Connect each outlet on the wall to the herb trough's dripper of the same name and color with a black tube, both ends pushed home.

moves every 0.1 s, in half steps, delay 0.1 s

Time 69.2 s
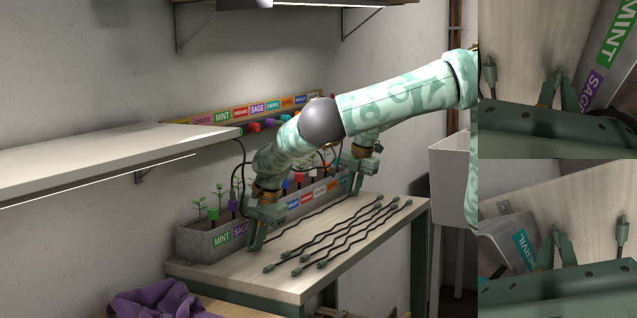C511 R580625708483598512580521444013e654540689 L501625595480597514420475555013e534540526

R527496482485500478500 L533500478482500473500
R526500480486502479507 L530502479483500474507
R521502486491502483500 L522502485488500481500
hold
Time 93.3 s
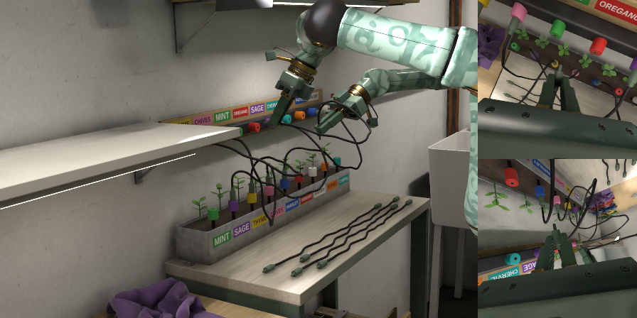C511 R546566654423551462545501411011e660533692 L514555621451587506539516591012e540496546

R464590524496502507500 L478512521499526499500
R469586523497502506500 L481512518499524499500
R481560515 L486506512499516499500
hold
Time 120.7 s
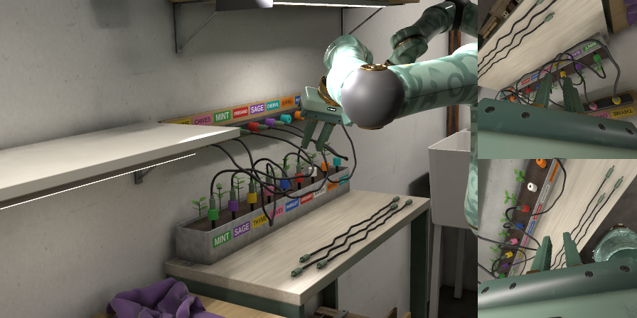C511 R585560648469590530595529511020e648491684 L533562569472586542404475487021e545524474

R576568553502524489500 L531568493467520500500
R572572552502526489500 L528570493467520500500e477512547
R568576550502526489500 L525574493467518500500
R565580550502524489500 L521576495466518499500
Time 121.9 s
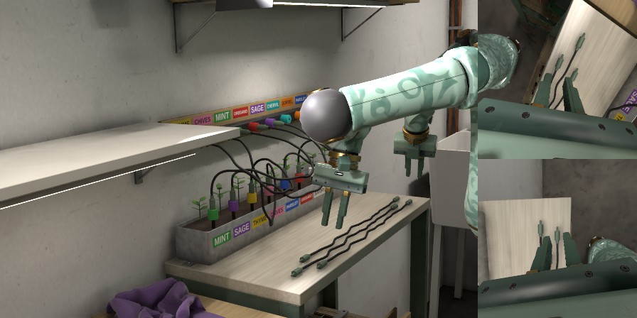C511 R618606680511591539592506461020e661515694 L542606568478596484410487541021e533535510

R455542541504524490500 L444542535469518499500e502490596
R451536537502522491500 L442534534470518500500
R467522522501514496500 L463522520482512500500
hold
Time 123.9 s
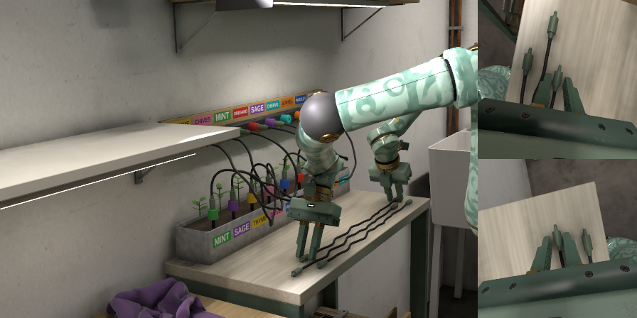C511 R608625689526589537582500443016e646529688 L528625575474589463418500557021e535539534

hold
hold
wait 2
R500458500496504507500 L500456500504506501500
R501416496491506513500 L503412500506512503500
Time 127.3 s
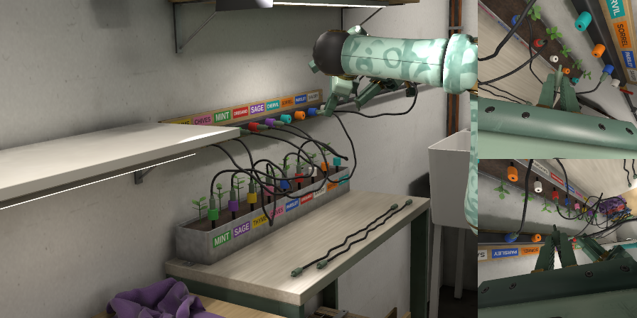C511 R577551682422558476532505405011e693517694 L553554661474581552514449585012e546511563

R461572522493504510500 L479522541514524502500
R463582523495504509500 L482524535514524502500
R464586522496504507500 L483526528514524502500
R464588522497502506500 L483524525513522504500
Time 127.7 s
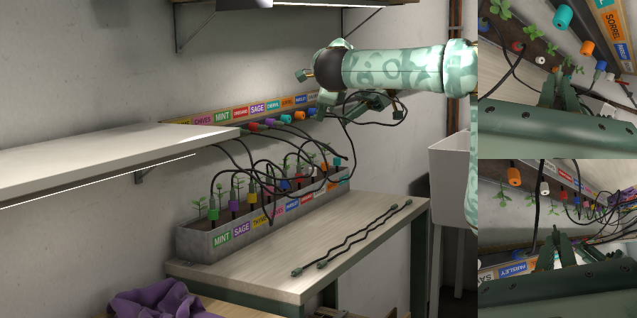C511 R568565687417550476529502404011e685524695 L549559670483575564529442576012e546520564

R466590523497502506500 L483526525513522504500
R468584520497502506500 L486522525511522502500
R481554512497502503500 L492514515507514501500
R494522503
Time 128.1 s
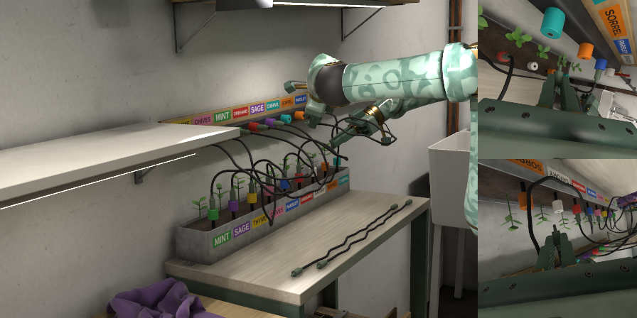C511 R561583692415546476528500404011e677537693 L545564676493569572542437565012e547527564

L501498499503500500500
hold
L500500500500500500500
hold
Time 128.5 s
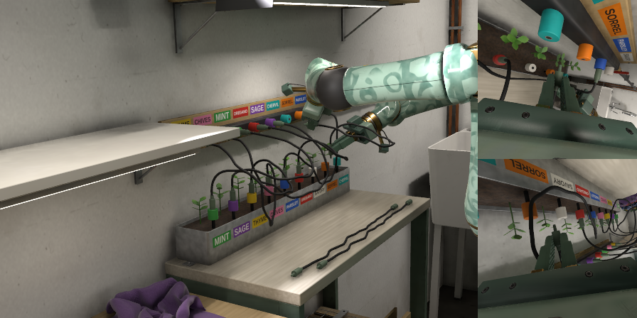C511 R560585692414546476527500404011e676540693 L545565676495568573543435563012e547528564

L501498499
hold
hold
hold
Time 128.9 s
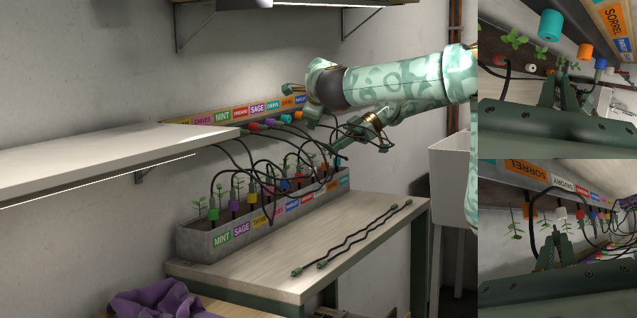C511 R560585692414546476527500404011e676540693 L545565676495568573543436563012e547528564

hold
R494502519 L509488517
R486504539 L516476530
R487508545 L518472537
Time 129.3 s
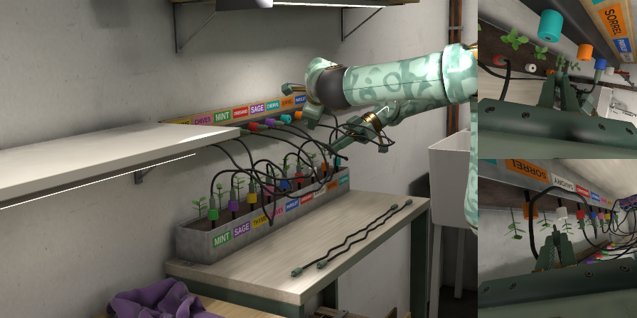C511 R560586692414546476527500404011e675540693 L545565677495568573543436563012e548528565

R489510536 L511478529
R494512519 L501486520500500500500
R497512506 L493494510
R501508501 L493498505
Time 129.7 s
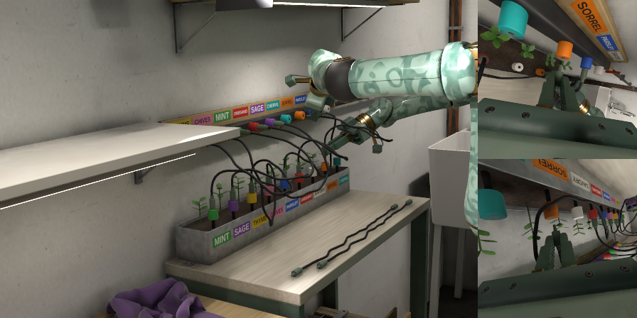C511 R557588701414546475527500404011e670543691 L547560684495568573543436563012e553525572

hold
R501500499
hold
hold
R500500500
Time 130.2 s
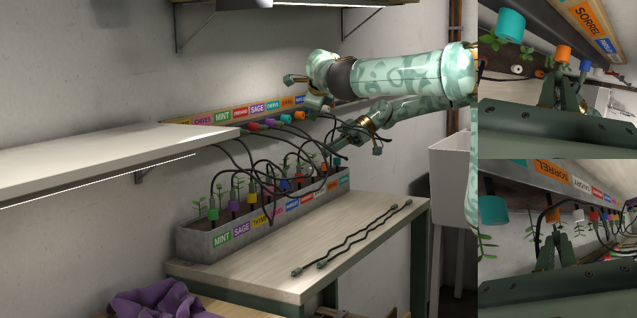C511 R557589701414546476527500404011e670544691 L546559685495568573543436563012e553525572

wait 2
R500506500 L494500503
R499512499 L488500508
R499516499 L486500509
R500516500 L488498508
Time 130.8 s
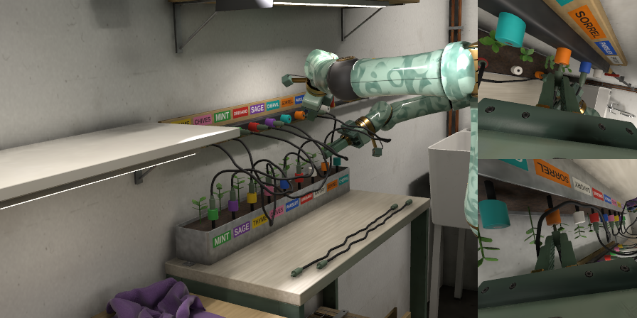C511 R557590701414546476527500404011e670545691 L545560685495568573543436563012e554525573

L489500506
R500512500
hold
hold
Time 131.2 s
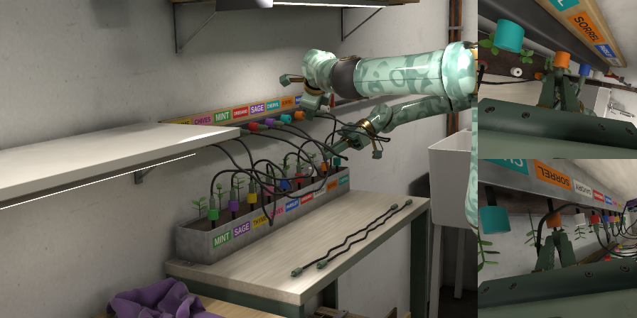C511 R557591701414545476527500404011e670546690 L544559686495569573543436563012e556524575

R500522500500500494500 L485500511
R500534500501500493500 L478500515503498503500
R500538500500500492500 L475500518504496504500
R500542500498498490500 L473500521
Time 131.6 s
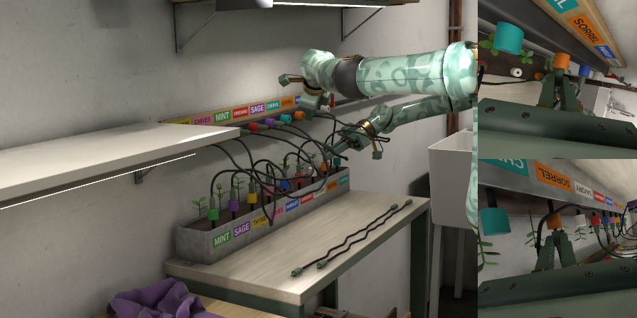C511 R557592701414545477526501404011e669546690 L544559686496569573543436563012e557524576

R499544501 L471500520503496506500
R500540500499498489500 L471500520505496507500
hold
R500542500
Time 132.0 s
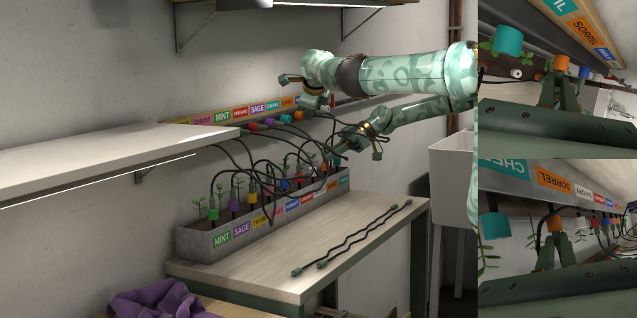C511 R557593701414546477526501403011e668547689 L543559686495569572543436564012e558524577

R500542500498498490500 L474500520
hold
hold
hold
hold
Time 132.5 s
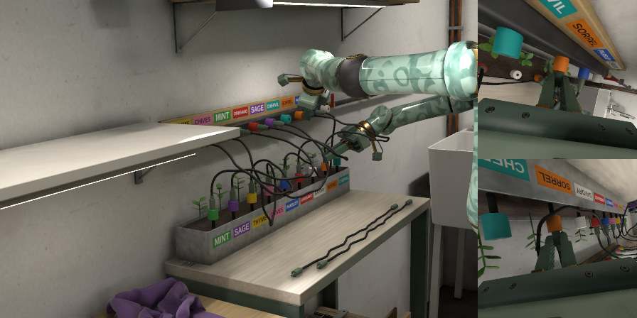C511 R557593701414545477526500404011e668547689 L543559687494569572543436564012e559524577

R499542501 L475500518
hold
R499538501 L480500517
R500518500500498494500 L490500508503500503500
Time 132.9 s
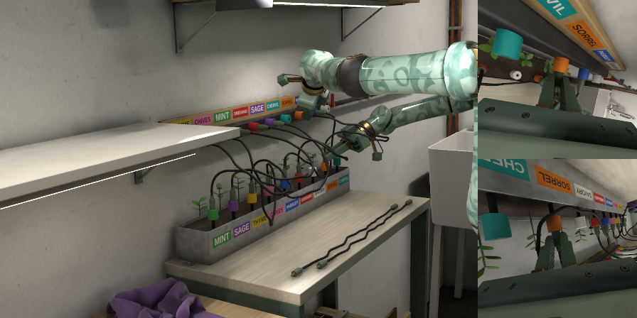C511 R557593701414545476526500404011e668547689 L543559687494569573543436564012e559524578

R501500499501498499500 L504498498501502501500
R503494497500500500500 L507498495500502500500
hold
R501494499501500501500
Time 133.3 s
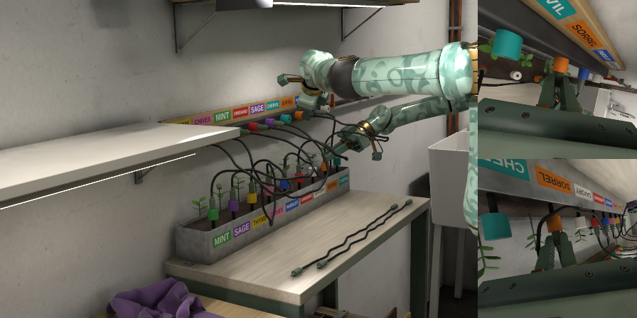C511 R557593701414546476527500404011e670546690 L543559687495568573543436563012e556524575

hold
hold
R501494499501500501516 L507498495501500499516
hold
hold
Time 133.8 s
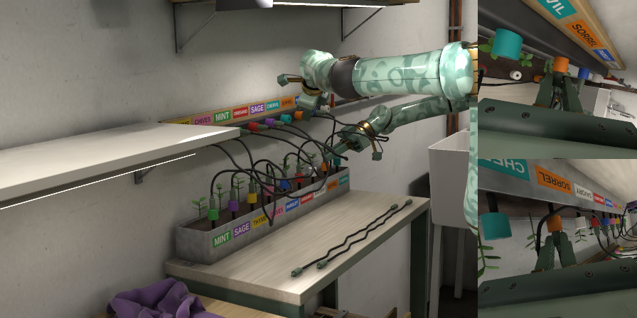C511 R557593701414546476527500404011e670546690 L543559687495568573543436563017e556524575

L500502500
hold
hold
hold
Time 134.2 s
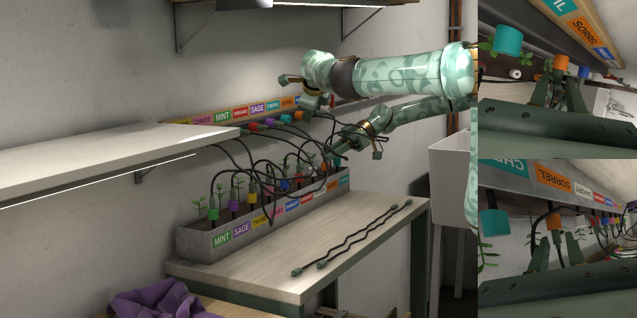C511 R557592701414545477527501404027e670546690 L543559687495568573543435563028e556524575

hold
hold
R500502500
R500502500
hold
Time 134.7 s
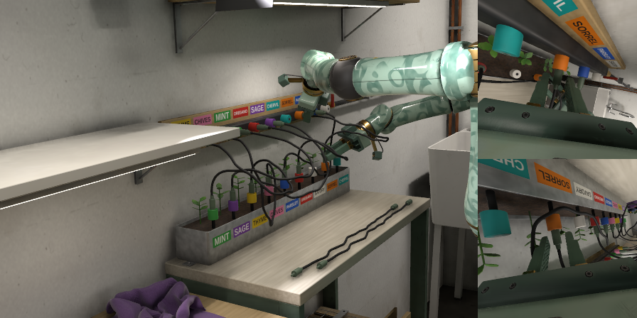C511 R557592701414545477527501404027e670546690 L543559686495568573543435563028e556524575

hold
R533474500499498499494 L505476467497498500494e469492469
R562444500500498497493 L511458434494492500493
R569416487503498497500 L518458417493486499500
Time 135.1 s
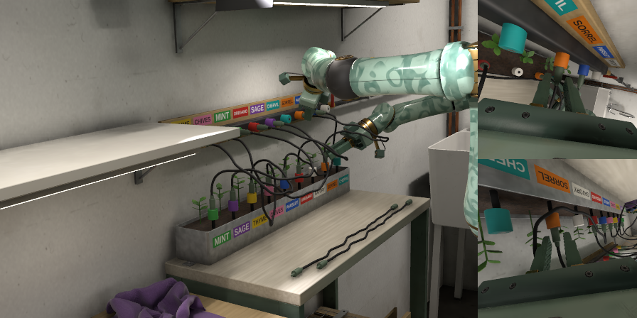C511 R561590701414546476527500404020e672545691 L544557683494569572542436564021e554524573

R558406469504498496500e572424516 L526474418489480498500
R547402459503498494500 L526484424487476496500
R544402457504496493500 L524490425486474498500
R543406452505496491500 L526494421486474498500
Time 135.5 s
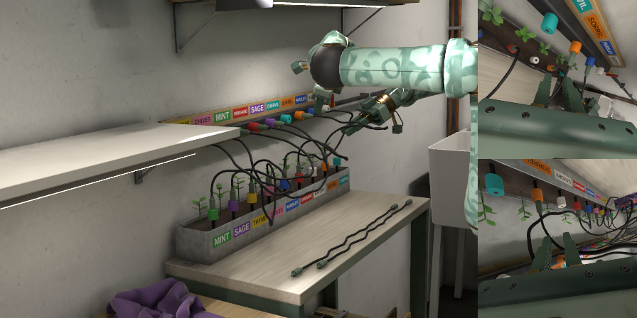C511 R572571695416549476528502404020e687531694 L549552667485574566531440574021e544517561

R543414452507496490500 L523494418486476498500
R543428452508494488500 L518496411486474498500
R542442454511492485500 L514498407486474498500
R542460454510492482500 L508502402486474498500e484472456
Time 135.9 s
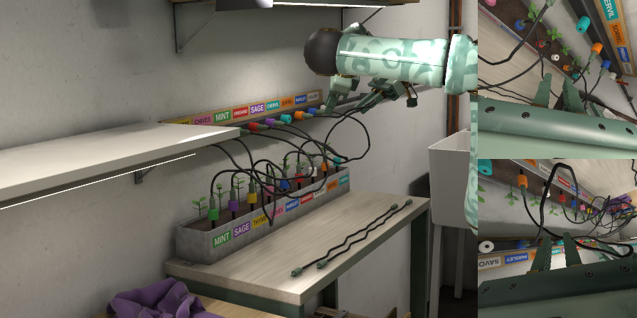C511 R581555686421557477532505405020e696521693 L553551649475580555516447583021e540510553

R543474455513492479500 L502504397484474497500e483478453
R546492455514490478500 L497506390484474497500
R546504458517488475500 L494506384486474498500
R546518458518488474500 L491514379486472498500
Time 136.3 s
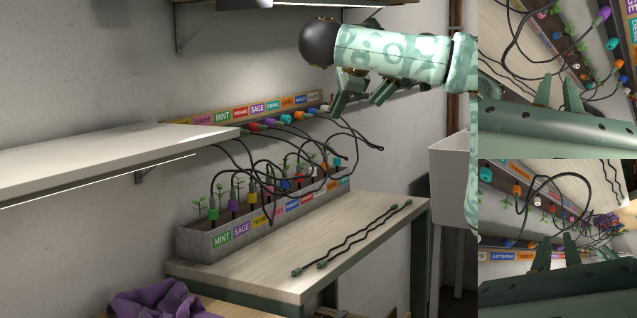C511 R589550678430568478537509408020e700517692 L553551631469584544501454589021e537505543

R543528461520488472500 L485520379484472497500
R539538465520488472500e480486504 L483528385484474497500
R535544470520488472500 L483536390486474498500
R533552473520488472500 L482546395486472498500
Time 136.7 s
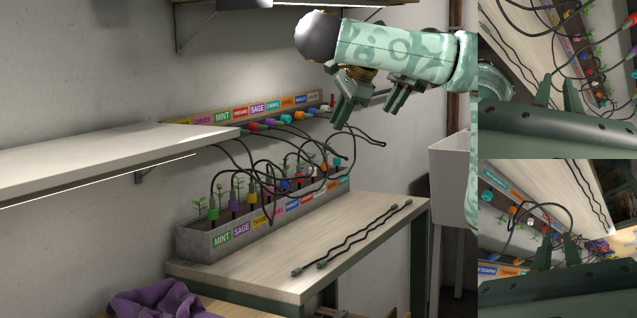C511 R598556670446582484547513413020e699515693 L551555607463588530484463591021e534502529

R531560474518488471500 L481554399484472497500
R527564479520488472500 L477562403484474497500
R525568482520490472500 L477568406486474498500e494538444
R522574485520490472500e442500507 L477574409487474496500e497542446
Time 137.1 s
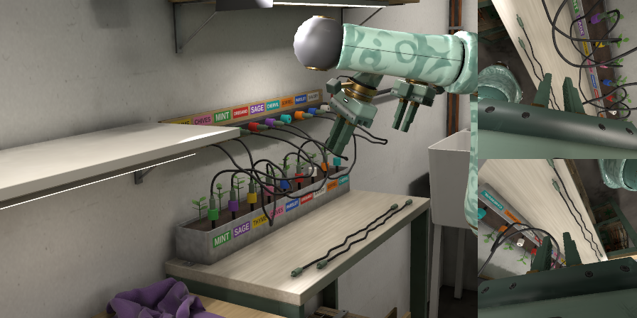C511 R604568665464593492557515419020e692515694 L546566586461591514466472590021e532505517

R521576486520488472500 L476578413487474496500
R518576489520488472500 L473580419486474498500
R517580491520488472500 L475584423486474498500
R512578495521488473500 L474582431486474498500
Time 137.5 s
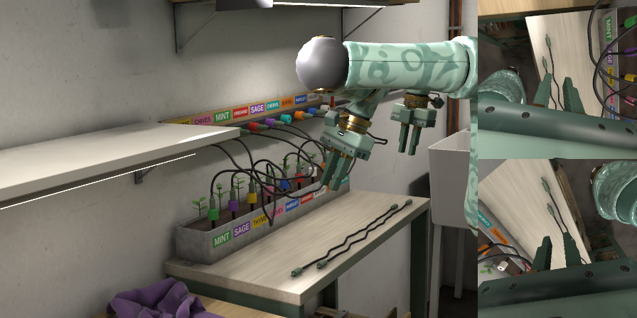C511 R609586662486599505567513427020e679516696 L541584566462592496447482583021e532513506

R507576498521488473500 L473580435486474498500
R501572501520490472500 L469576445489474498500
R497568506520490472500 L467572456489474498500
R488564516520488472500 L463568475487474496500
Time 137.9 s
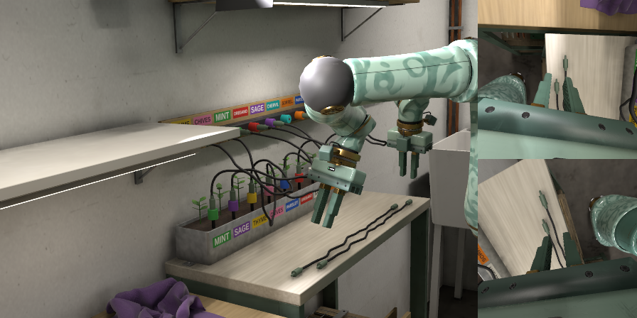C511 R610602662505598519575509435020e662519694 L534601553466592480432491573021e533521501

R476558524521488473500 L459562495486474498500
R465552533521488473500 L453554517487474499500
R461546535520490475500 L453548528489476498500
R473526524511494485500 L470528521494486497500
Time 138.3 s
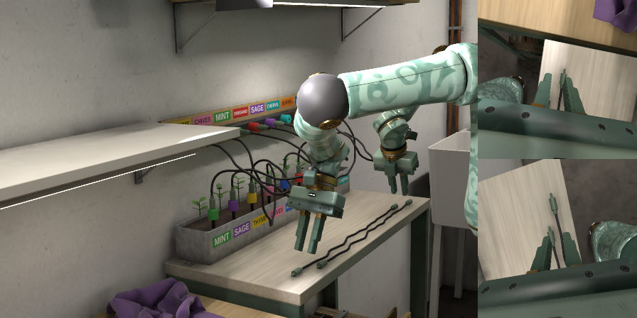C511 R604615667522591534582502442020e643524687 L525614553473590465420499559021e532529508

R489508509
L501498501
hold
hold
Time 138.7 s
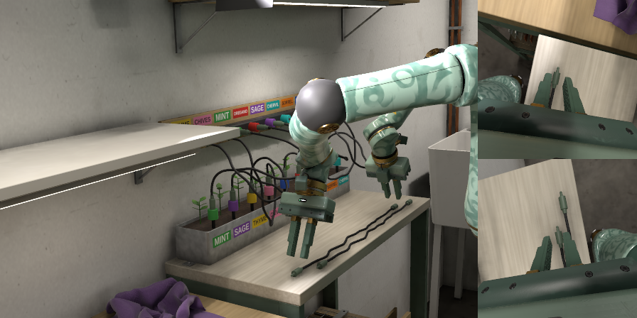C511 R602617669525589537583500444020e636526683 L523616555475589463417500556021e532531513

hold
hold
L499498499
hold
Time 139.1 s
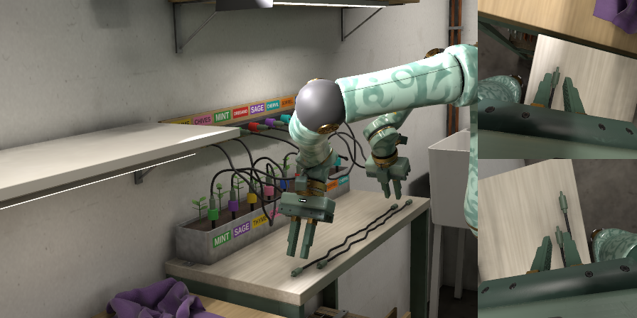C511 R602617669525589537583500444020e637526683 L522616555475589463417500556021e532531513

hold
hold
hold
R500512500 L503506500
R500526500501502499500 L503514500
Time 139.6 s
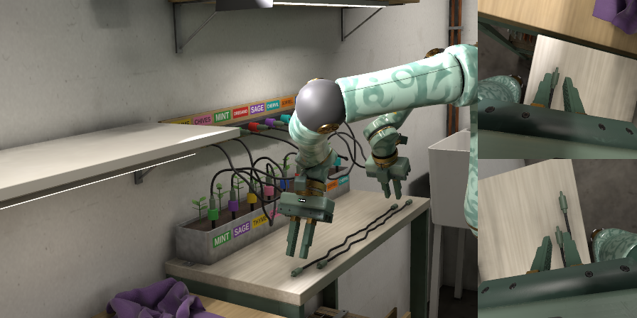C511 R602617669525589537583500444020e637526683 L522616555475589463417500556021e532531513

R500532500 L503518500499502501500
R499526499 L500516500
R499516501 L500516500
R497506503 L501516499
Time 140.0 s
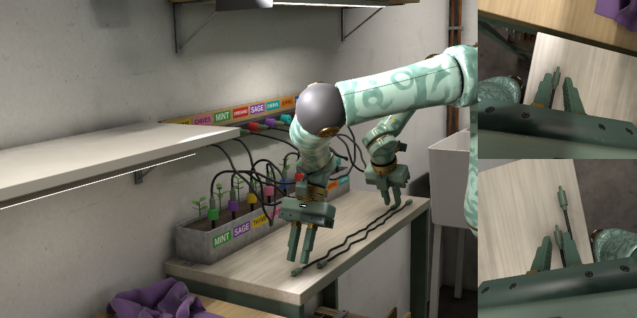C511 R601623669526589537582500443020e635530682 L522620555474589462418500557021e532533514

L503516500
R499502499 L501514499
R499506499 L500516500
R500512500 L500516500
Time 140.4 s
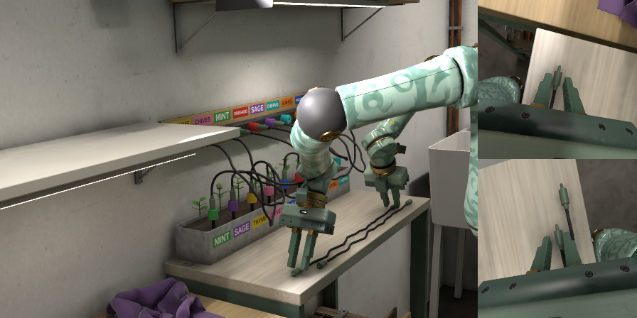C511 R601624670526589537582500443020e635531682 L522623555474589462418500557021e533535515

hold
hold
R500502500500500500480 L500502500501500499479
hold
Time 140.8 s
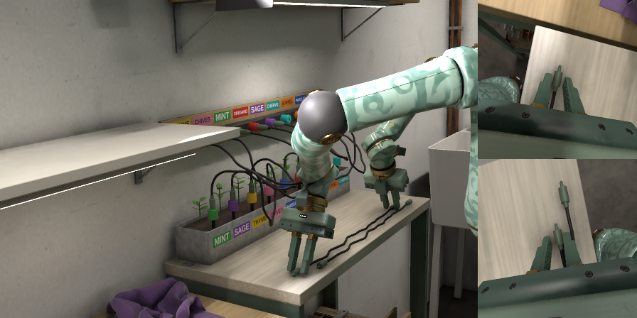C511 R601625670526589538582500443020e635532681 L522625555474589462418500557021e533536516

hold
L500502500
hold
hold
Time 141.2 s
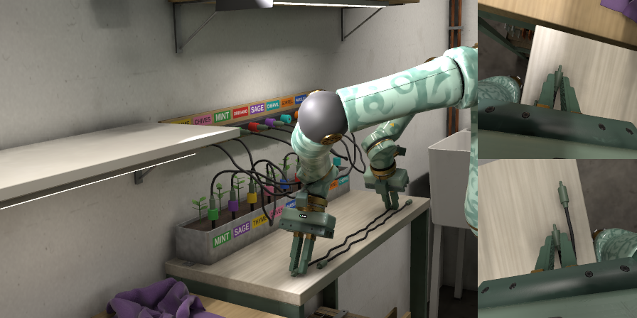C511 R601625669526589537582500443011e635532681 L522625555474589463418500557012e533537515

R499456501500494500500 L503456503507498498500
R500410503500486500500 L506412508515496495500
R507392504500482500500 L520392523522494493500
R517402505500482497500 L537402536524492492500
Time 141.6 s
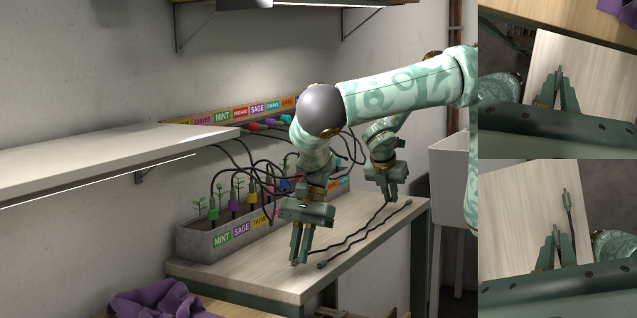C511 R600616670524589539585500447011e636525683 L523617556476591467417498556012e532531511

R519410509501480496500 L548410551526490492500
R519416512500478494500 L554416560526490492500
R522418512500476494500 L559418564529490491500
R525418511501476496500 L561418566531492490500
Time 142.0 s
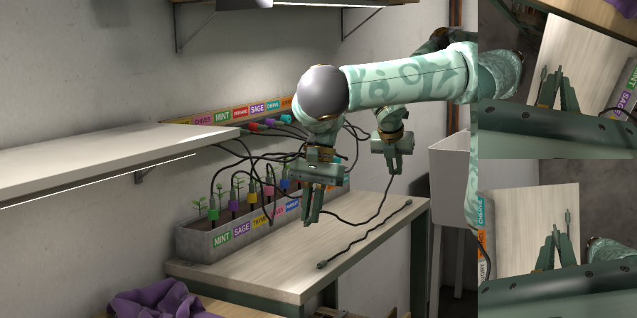C511 R604598672519588542592499461011e642510686 L532598566483597483413493550012e532524506

R526420513501476496500 L564420569531492490500
R523424513501476496500 L565422572531490490500
R521430516501476496500 L562426575531490490500
R516432518501476496500 L559430578531492490500
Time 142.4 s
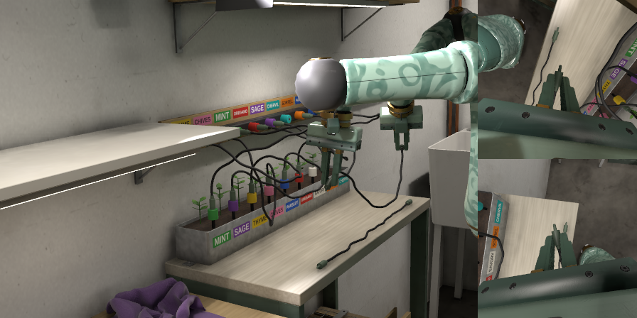C511 R609581674514588546597497478011e652497688 L545581580490599504410489542012e531522509

R514434521501476496500 L557432581531490490500e498510541
R508440524500476497500 L554436584531490490500
R500448527500476497500 L548440587531490490500
R496452531501476496500 L544444591532492491500
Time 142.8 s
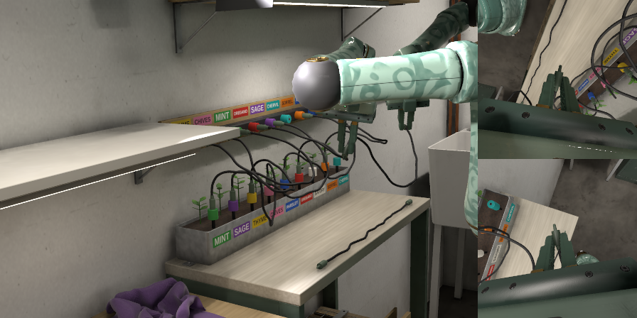C511 R611568679507587548600495495011e663488688 L556567597495597525406487532012e531522518

R489456536501476496500e538488499 L539448597532492491500
R484462539501476496500e534504507 L533452600531490490500
R477468544501476499500e527512509 L529456605531490490500
R471474550501476499500e517508505 L525460609532490491500
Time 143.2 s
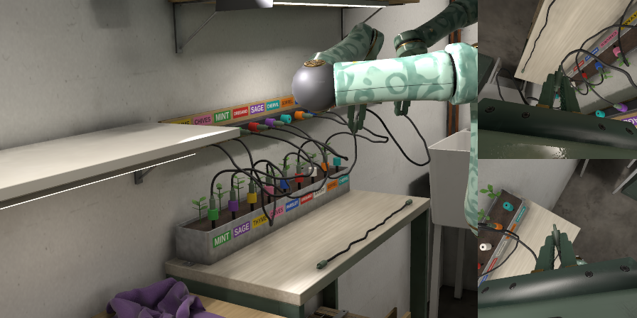C511 R609559686501587549599492513011e671486688 L565556617499589545404488523012e532524531

R465478554503474497500 L519466614532490491500
R460484556503474497500 L514472615532490491500
R456488555501474499500e498520509 L509478613532490491500
R457492553500476497500e495528512 L504488609531492493500
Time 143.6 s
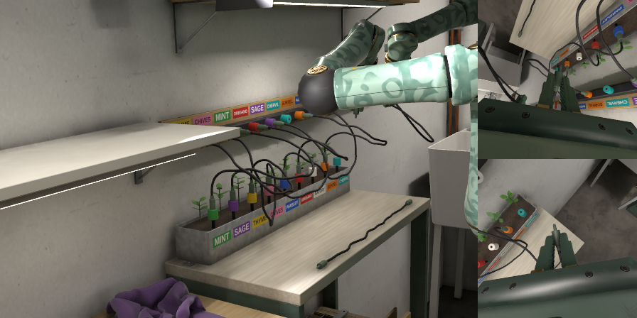C511 R602554697494587549595489531011e673487689 L569549641501578563401490514012e537528545

R460494550500476497500e493520507 L498498601528492493500
R461496546501474499500 L496510591525492493500
R462496542503474497500 L491520581524492495500
R465498539503474497500 L485530573521492495500
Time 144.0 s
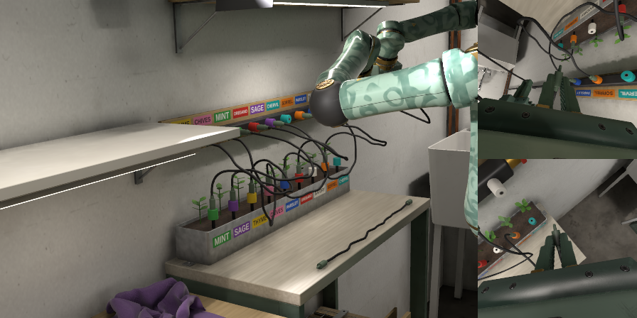C511 R593553708487587547587488547011e672491690 L570548662502564576400494507012e543536557

R466502534501476499500 L479544562518494498500
R468504530501476499500 L475558555515494498500
R472506526500476497500 L470572543513496498500
R473508521500476497500 L466582531510496498500
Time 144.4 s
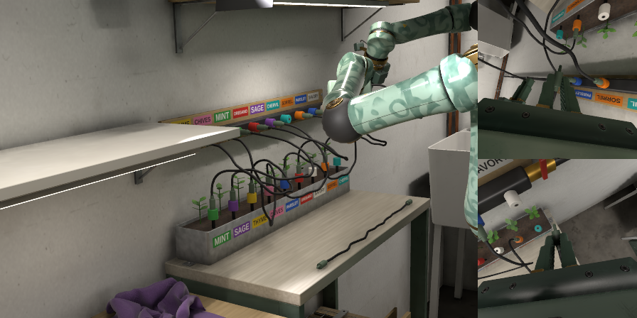C511 R586554716480587545577485562011e669493691 L566556676500554584400497502012e550546562

R475510518501474499500 L463590526510496498500
R475512515503474497500 L462594525510496498500
R475512518503476497500 L462594525507498498500
R477510517500478497500 L464588522507498498500
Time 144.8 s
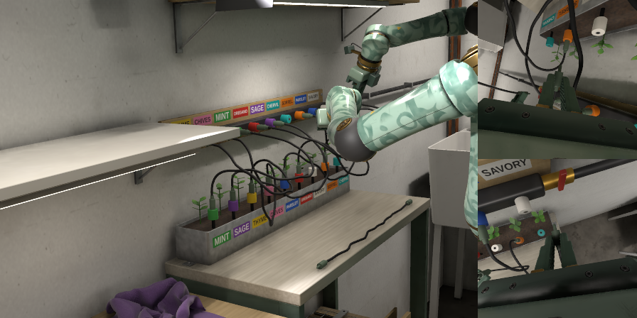C511 R581556720474587541564484575011e667495691 L560574682500548588400500500012e557556562

R486506509500486500500 L475558513
R496502502500494500500 L490524502501498501500
R501498499
hold
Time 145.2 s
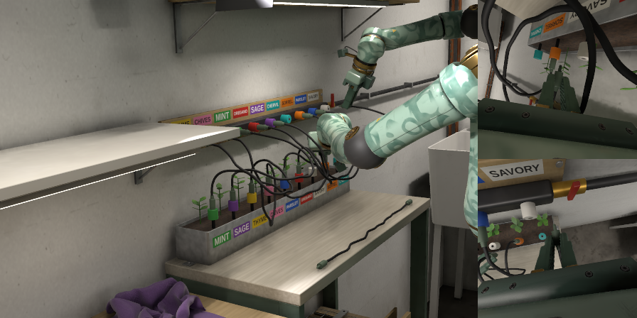C511 R577558722471588539556483581011e665497691 L555586685499545589400500499012e561560564

L500500500
hold
hold
hold
